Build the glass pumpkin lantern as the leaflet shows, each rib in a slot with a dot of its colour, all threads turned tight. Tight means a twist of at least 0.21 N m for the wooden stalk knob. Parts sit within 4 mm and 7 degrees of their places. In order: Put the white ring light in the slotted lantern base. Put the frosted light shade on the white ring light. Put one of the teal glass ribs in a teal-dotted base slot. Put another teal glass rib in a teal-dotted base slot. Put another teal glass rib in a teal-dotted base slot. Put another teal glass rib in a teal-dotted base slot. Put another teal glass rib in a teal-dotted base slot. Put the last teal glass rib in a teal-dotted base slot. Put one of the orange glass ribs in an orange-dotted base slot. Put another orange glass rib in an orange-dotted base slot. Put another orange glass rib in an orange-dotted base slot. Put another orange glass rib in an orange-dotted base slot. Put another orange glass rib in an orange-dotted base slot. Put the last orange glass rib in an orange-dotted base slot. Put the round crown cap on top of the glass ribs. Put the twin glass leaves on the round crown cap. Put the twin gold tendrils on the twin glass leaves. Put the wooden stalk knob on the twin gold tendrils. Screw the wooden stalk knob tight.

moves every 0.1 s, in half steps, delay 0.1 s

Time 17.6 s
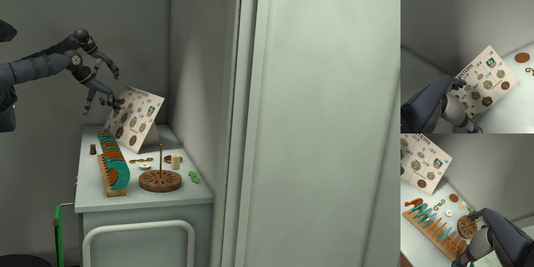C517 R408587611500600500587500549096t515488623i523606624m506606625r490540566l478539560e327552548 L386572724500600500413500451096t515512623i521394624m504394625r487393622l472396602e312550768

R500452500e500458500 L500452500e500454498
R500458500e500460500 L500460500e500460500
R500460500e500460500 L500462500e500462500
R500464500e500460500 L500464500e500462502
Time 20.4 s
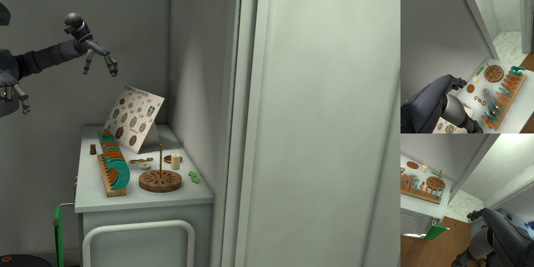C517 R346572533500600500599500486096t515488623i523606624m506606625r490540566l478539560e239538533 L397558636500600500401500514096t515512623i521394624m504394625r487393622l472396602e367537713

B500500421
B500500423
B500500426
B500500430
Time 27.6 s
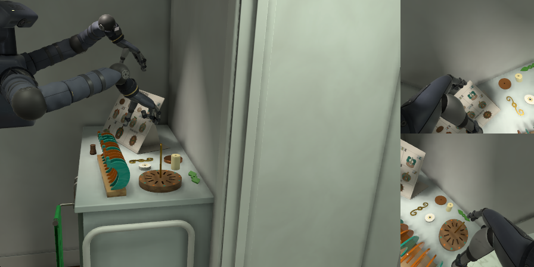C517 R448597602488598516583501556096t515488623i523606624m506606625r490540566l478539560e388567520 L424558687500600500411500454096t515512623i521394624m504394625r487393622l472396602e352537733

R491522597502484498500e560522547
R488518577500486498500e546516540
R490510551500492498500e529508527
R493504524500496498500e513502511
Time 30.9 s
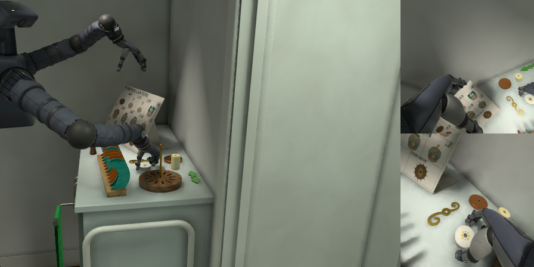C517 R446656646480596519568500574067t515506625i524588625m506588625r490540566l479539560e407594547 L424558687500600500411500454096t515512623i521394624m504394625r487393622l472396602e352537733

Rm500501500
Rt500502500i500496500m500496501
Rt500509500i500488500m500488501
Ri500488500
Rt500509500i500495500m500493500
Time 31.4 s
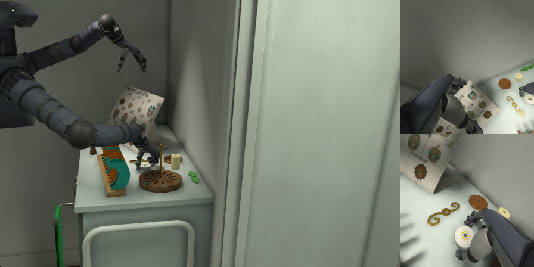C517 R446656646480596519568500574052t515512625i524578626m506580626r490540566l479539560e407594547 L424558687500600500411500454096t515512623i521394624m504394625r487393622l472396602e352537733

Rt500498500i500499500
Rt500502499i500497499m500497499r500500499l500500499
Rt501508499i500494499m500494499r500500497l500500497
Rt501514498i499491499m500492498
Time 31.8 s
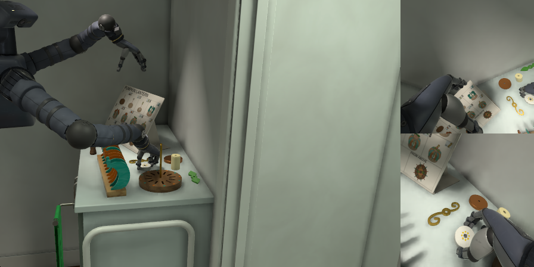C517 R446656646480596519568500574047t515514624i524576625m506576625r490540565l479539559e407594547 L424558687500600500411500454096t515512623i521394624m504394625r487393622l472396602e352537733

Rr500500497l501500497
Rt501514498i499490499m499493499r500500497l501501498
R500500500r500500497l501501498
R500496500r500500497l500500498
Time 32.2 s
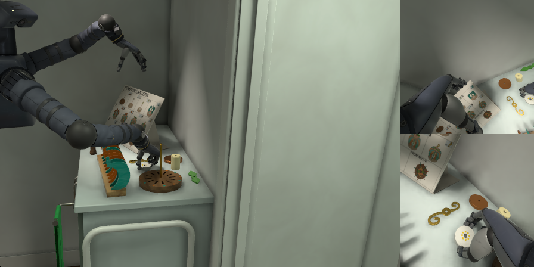C517 R446656646480596519568500574045t515515624i524575625m506575625r490540561l479540555e407594547 L424558687500600500411500454096t515512623i521394624m504394625r487393622l472396602e352537733

R500486500r500500497l500500498
R502470500
R502446498t501515498m500494499r500501498l500501498
R504424494
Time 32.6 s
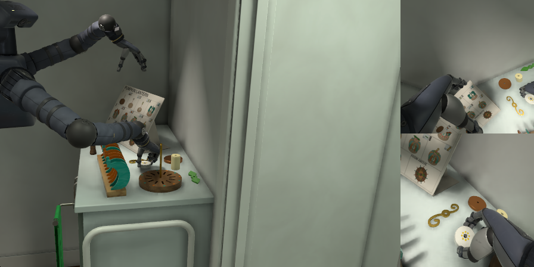C517 R446650645480596519568500574045t515514624i524575625m506575625r491540558l479540553e407591546 L425558687500600500411500454096t515512623i521394624m504394625r487393622l472396602e352537733

R509406482500496500500
R515394471500494500500r499501499l500501499e499452476
R524396459500492500500e495452472
R529402447500490502500e493460476
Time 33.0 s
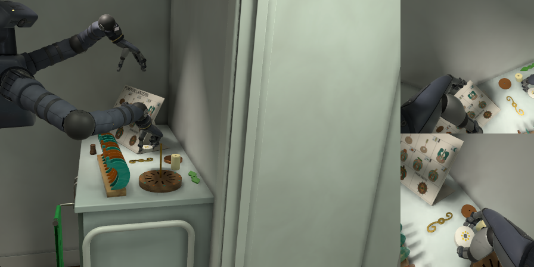C517 R449628639479596518565500576045t515514624i524575625m506574625r490541557l478542552e407582541 L424558687500600500411500454096t515512623i521394624m504394625r487393622l472396602e352537733

R535410436500488502500r500501499l500500499e491468478
R539416430500484500500e489472479
R540422426500484500500e493476486
R542428424500486500500e498476492
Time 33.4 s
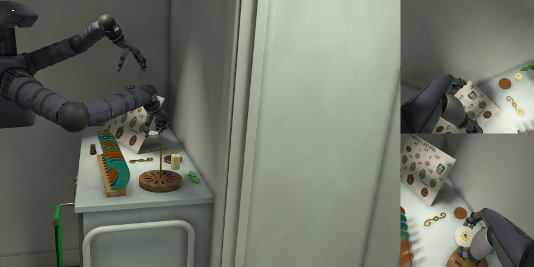C517 R458609624477596516556500583045t515514624i524575625m506574625r490542556l478542551e405575536 L424558687500600500411500454096t515512623i521394624m504394625r487393622l472396602e352537733

R541446428500486500500e502486500
R535470434500486500500e504496504
R528512451498490502500e500504502
R520542467498494500500e500506500
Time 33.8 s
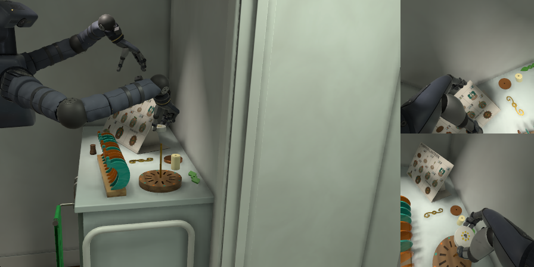C517 R466603609476596514548500588045t515514624i524575625m506574625r490542556l478542551e405574536 L424558687500600500411500454096t515512623i521394624m504394625r487393622l472396602e352537733

R509550482500496500500
R504542492500498500500
R500524498
R498508502
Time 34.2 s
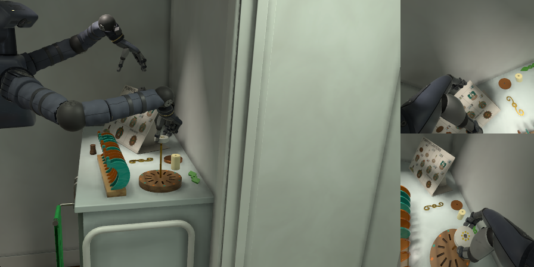C517 R467612607475596513546500589045t515514624i524575625m506574625r490542556l478542551e404576535 L424558687500600500411500454096t515512623i521394624m504394625r487393622l472396602e352537733

hold
hold
hold
hold
R498508502502500498500
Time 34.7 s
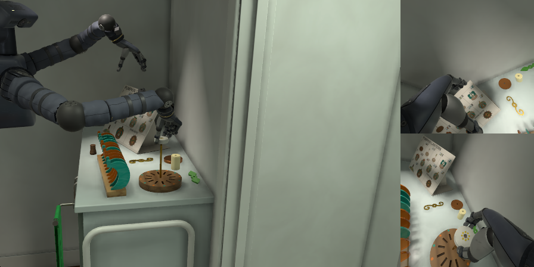C517 R467612607475596513546500589045t515514624i524575625m506574625r490542556l478542551e404576535 L424558687500600500411500454096t515512623i521394624m504394625r487393622l472396602e352537733

R498514504
R500518502
R500518502
R500512500
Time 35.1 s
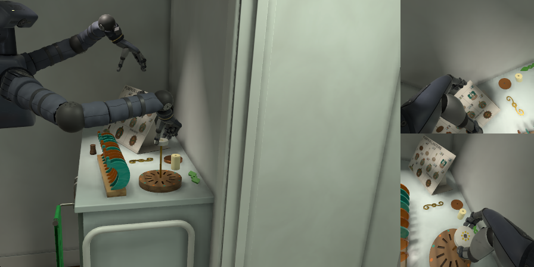C517 R467615607476596514546499589045t515514624i524575625m506574625r490542556l478542551e404577535 L424558687500600500411500454096t515512623i521394624m504394625r487393622l472396602e352537733

hold
hold
hold
R498518500
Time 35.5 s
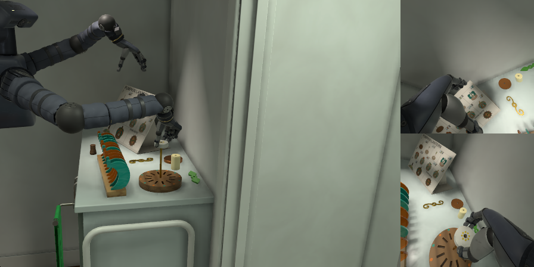C517 R467616607476596514546499589045t515514624i524575625m506575625r490542556l478542551e404577535 L424558687500600500411500454096t515512623i521394624m504394625r487393622l472396602e352537733

R498540500
R500556500
R500562502
R500564502
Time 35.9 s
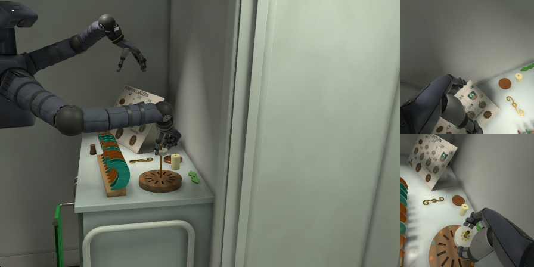C517 R467628607476596514546499589045t515514624i524575625m506575625r490542556l478542551e403580535 L424558687500600500411500454096t515512623i521394624m504394625r487393622l472396602e352537733

R500562500
R498562500
R498562500
R500554500
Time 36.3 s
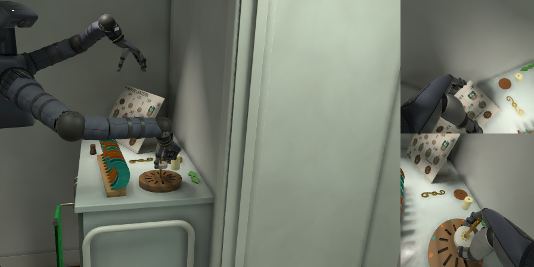C517 R467642607476596514546499589045t515514624i524575625m506575625r490542556l478542551e403585537 L424558687500600500411500454096t515512623i521394624m504394625r487393622l472396602e352537733

R500544500e500510506
R500532500
R498522500500500498500
R498510500
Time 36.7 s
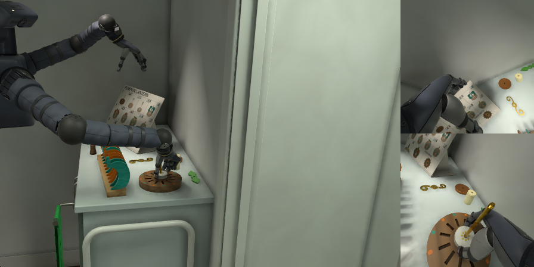C517 R467650607476596514546499589045t515514624i524575625m506575625r490542556l478542551e403588538 L424558687500600500411500454096t515512623i521394624m504394625r487393622l472396602e352537733

R500502500
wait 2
Rt501511499i499493499m500496499r500501500
Rt500504500i500498500m500499500r500501500
R500500500t500499500i500501500m500501500r500499500
R500498500t500498500i500502500m500502500r500499500
R502490500t500497500i500503500m500503500
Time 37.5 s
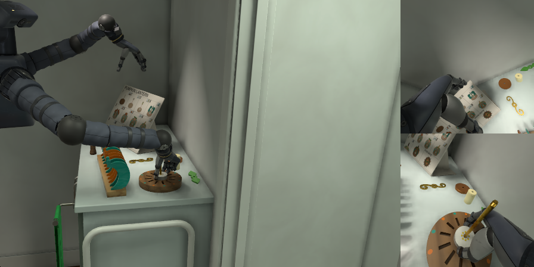C517 R467650607477596514546499589048t515513625i524576626m506576625r490542556l478542551e403588538 L424558687500600500411500454096t515512623i521394624m504394625r487393622l472396602e352537733

R506476498t500496500i500504500m500504500
R512446493t500492500i500510500m500511500r500500503l500499504
R517418489t500495500r500499504l500499503
R523396485t500498500r500499507l501498505
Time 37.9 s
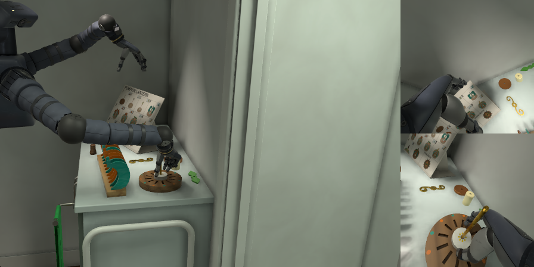C517 R469641606477596514546498589062t515507625i524584626m506584625r490542558l478541553e404584538 L425558687500600500411500454096t515512623i521394624m504394625r487393622l472396602e352537733

R527386483l500500503
R527386485r500499504l500501503e514464509
R522392493r500500502l500500502e517464513
R513412515500504502500r500500502
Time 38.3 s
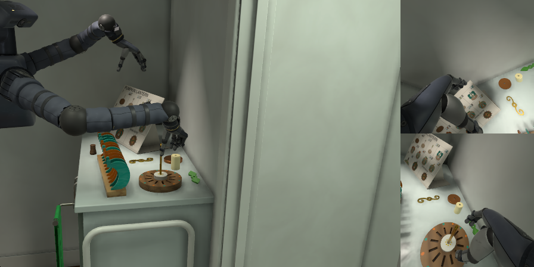C517 R475617603477596514547498588066t515506625i524587626m506588625r490540564l478541557e407577539 L424558687500600500411500454096t515512623i521394624m504394625r487393622l472396602e352537733

R508436542500508502500
R508472576500512502500l500500501
R507508602500516502500
R510534614500518502500l501500501
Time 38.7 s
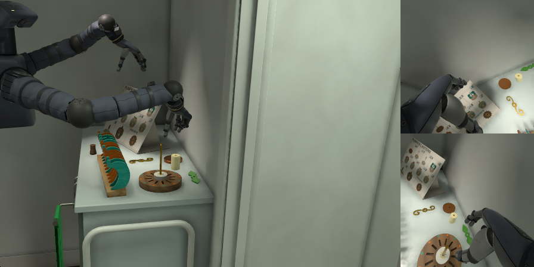C517 R477606615477596516553499585066t515506625i524587626m506588625r490540566l478540558e412576547 L424557687500600500411500454096t515512623i521394624m504394625r487393622l472396602e352537733

R510550614500518502500
R509562608502518502500l501499501e523522557
R507572598502516502500e519520555
R506580574502512502500e512530549
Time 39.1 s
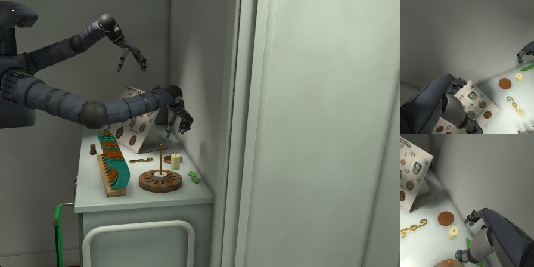C517 R479618640476595519564500577066t515506625i524587626m506588625r490540566l479539559e417580560 L424558687500600500411500454096t515512623i521394624m504394625r487393622l472396602e352537733

R504584546500508500500
R501570522
R500548506
R500524498502502498500
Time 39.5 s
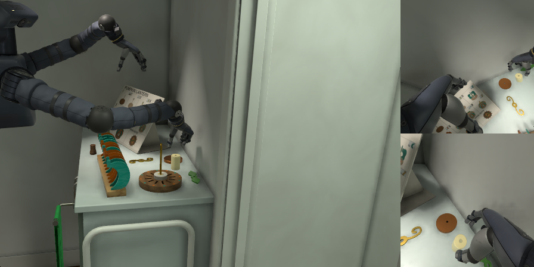C517 R479633649477595520567501574066t515506625i524587626m506588625r490540566l479539560e418587566 L425558687500600500411500454096t515512623i521394624m504394625r487393622l472396602e352537733

R498508498
R498500498500500500500
R500500500
hold
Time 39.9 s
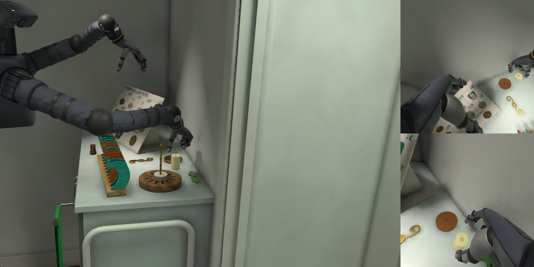C517 R479635649477595521568500574066t515506625i524587626m506588625r490540566l479539560e417588565 L424558687500600500411500454096t515512623i521394624m504394625r487393622l472396602e352537733

R500502500t500503500i500497500m500496500
R500512500t500504500i500496500m500495500
R498524500t500504500i500496500m500495500
R498532500t500504500i500497500m500497500
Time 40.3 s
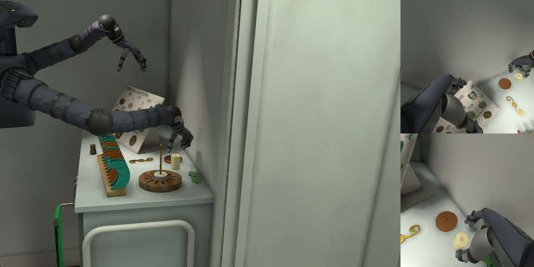C517 R480637649477595521568500574060t515509625i524584626m506584625r490540566l479539560e417589566 L424558687500600500411500454096t515512623i521394624m504394625r487393622l472396602e352537733

R500534500t501511499i500495499m500495499r500500499l500500499
R500532500t500502500i500499500m500499500r499500500l499500500
R500528500l500500501
R500516500r500500501l500500501
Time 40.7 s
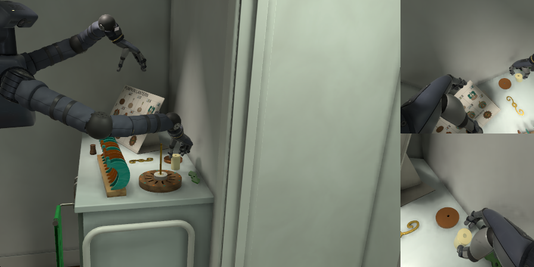C517 R479645649477595521568500574050t515515624i524581625m506580625r490540566l478539559e417592567 L424558687500600500411500454096t515512623i521394624m504394625r487393622l472396602e352537733

R498504500
hold
hold
Rt500504500i500496500m500496500
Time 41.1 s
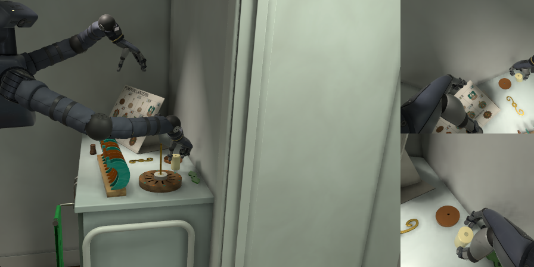C517 R479646649477595521568500574053t515513625i524582626m506581625r490540566l478539560e416592567 L424558687500600500411500454096t515512623i521394624m504394625r487393622l472396602e352537733

Rt500512500i500488500m500488500
Rt500512500i500488500m500488500
Rt500503500i500499500m500499500l500500499
Rt500506498i500499499m500499499r500500498l501500498
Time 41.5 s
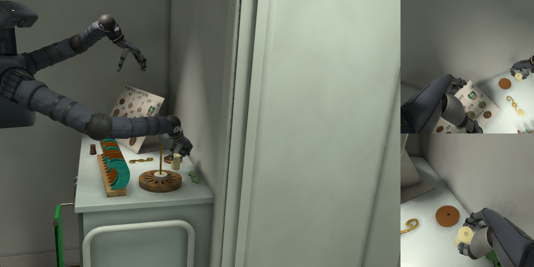C517 R479646649477595521568500574036t515521625i524572626m506572626r490540566l478539560e416592567 L424558687500600500411500454096t515512623i521394624m504394625r487393622l472396602e352537733

Rt501512497i499496499m500496498r500500497l501500497
Rt501513497i499494499m500494498r500500497
Rt501512498i499493499m500492498r500500497l501500497
Ri499492499r500500497
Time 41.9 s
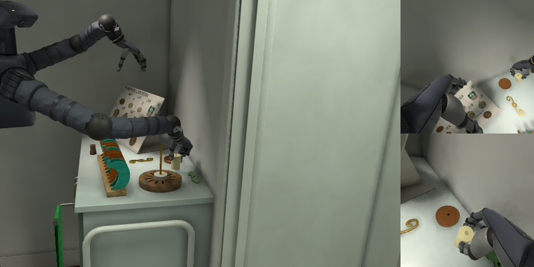C517 R479646649477595521568500574033t515524624i523572625m506572625r490540563l479539557e416592567 L424558687500600500411500454096t515512623i521394624m504394625r487393622l472396602e352537733

R500498500r500500497l500500498
R500494500t501513497i500494499r500500497l500500498
R500482500
R500470500t501514497r500501497l500501498
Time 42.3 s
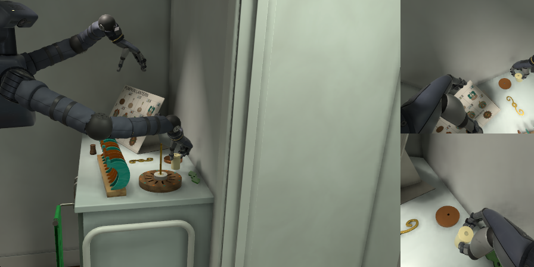C517 R479644649477595521568500574033t515523624i524571625m506571625r490540560l479539554e417592567 L424558687500600500411500454096t515512623i521394624m504394625r487393622l472396602e352537733

R498448498
R498424492e505462480
R493404480500498500500r499501498l500501499e507452474
R490396468500494500500
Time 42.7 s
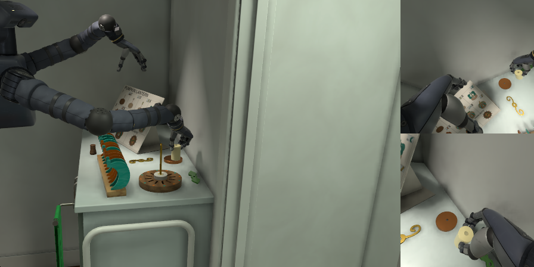C517 R479629647477595521567500574033t515523624i524571625m506572625r490541557l479540552e417584562 L425558687500600500411500454096t515512623i521394624m504394625r487393622l472396602e352537733

R486396455500490500500
R481402443500488502500r500502499l500501499
R479408431500488502500
R478416423500486500500
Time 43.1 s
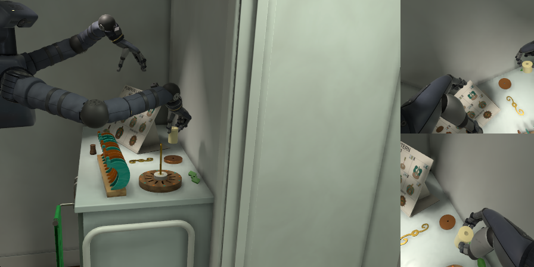C517 R475607634476595519561500579033t515523624i524571625m506572625r490543556l478542551e415577553 L424558687500600500411500454096t515512623i521394624m504394625r487393622l472396602e352537733

R476420419500484500500
R474426417500484502500
R476444421500484502500
R479470429500486502500e478480463
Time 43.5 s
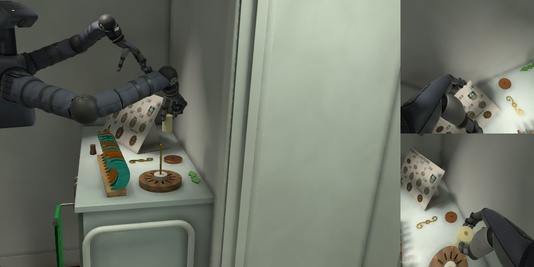C517 R470592616474595516552500586033t515523624i524571625m506572625r490543556l478542551e411571544 L424558687500600500411500454096t515512623i521394624m504394625r487393622l472396602e352537733

R483510445500490502500e478494467
R490540460500492500500
R495550480
R498544492
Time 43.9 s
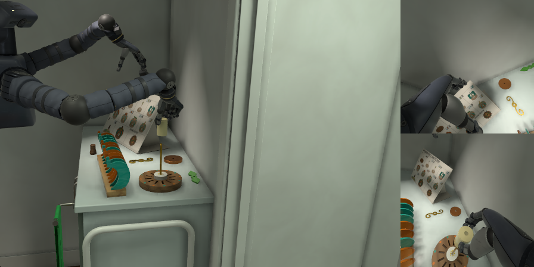C517 R467598607473595515547500588033t515523624i524571625m506572625r490543556l478542551e406572537 L424558687500600500411500454096t515512623i521394624m504394625r487393622l472396602e352537733

R498524498
R498506502
hold
hold
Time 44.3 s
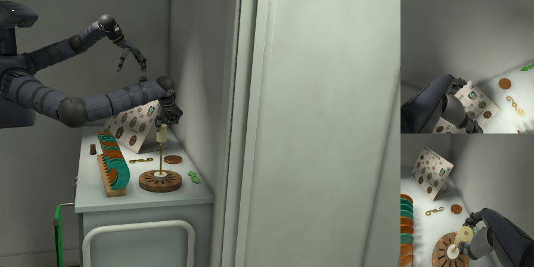C517 R467601607473595515547500588033t515523624i524571625m506572625r490543556l478542551e406573537 L424558687500600500411500454096t515512623i521394624m504394625r487393622l472396602e352537733

R500500500
hold
R500504500
R498512498
R498526498
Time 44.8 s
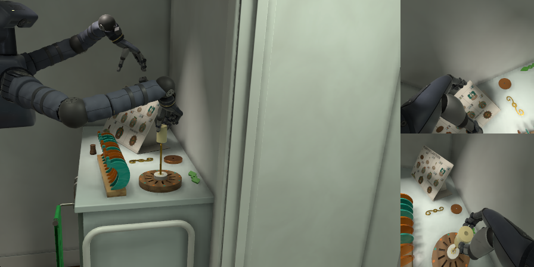C517 R467602607473595515547500588033t515523624i524571625m506572625r490543556l478542551e405573536 L424558687500600500411500454096t515512623i521394624m504394625r487393622l472396602e352537733

R498540498502500500500
R498546498
R500548500
R500544500
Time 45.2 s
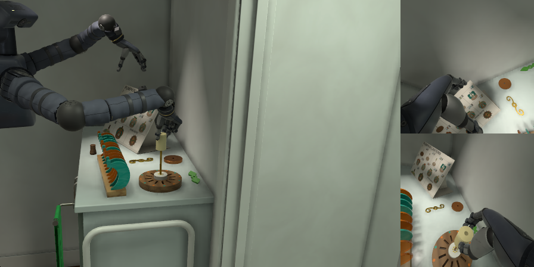C517 R467612607473595515547499588033t515523624i524571625m506572625r490543556l478542551e404576536 L424558687500600500411500454096t515512623i521394624m504394625r487393622l472396602e352537733

R500534500
R500524500
R498520500
R498520500
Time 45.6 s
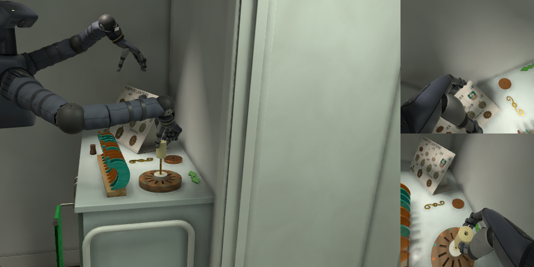C517 R467619607473595515547499588033t515523624i524571625m506572625r490543556l478542551e404578535 L424558687500600500411500454096t515512623i521394624m504394625r487393622l472396602e352537733

R500520500
R500516500
hold
hold
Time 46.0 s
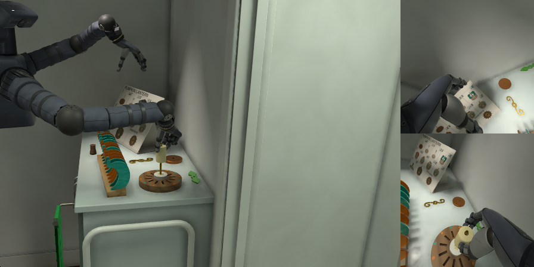C517 R467622607473595515547499588033t515523624i524571625m506572625r490543556l478542551e404579535 L425558687500600500411500454096t515512623i521394624m504394625r487393622l472396602e352537733

hold
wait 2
R498498502t502513497i499493498
hold
R500498500
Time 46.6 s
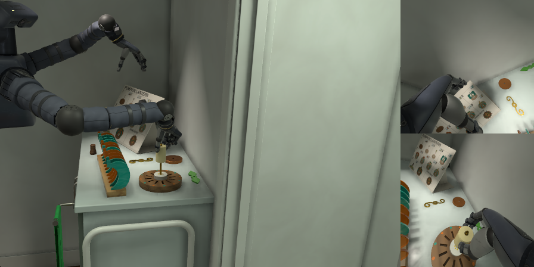C517 R466622607473595515547499588033t516523624i524571625m506571625r490543556l478542551e404579535 L424558687500600500411500454096t515512623i521394624m504394625r487393622l472396602e352537733

hold
hold
R500520500
R500542500
